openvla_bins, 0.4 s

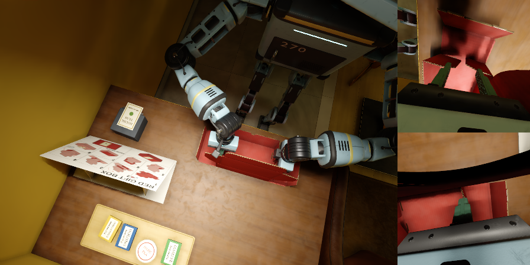R 87 90 1008, -8 56 82, -98 -21 6, 0. L 329 117 991, -1 30 95, -27 92 -29, 58. Base. Camera 1074, 0 -29 -96

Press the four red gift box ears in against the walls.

128 128 128 128 128 128 0 128 131 138 127 128 128 102 128 128 128
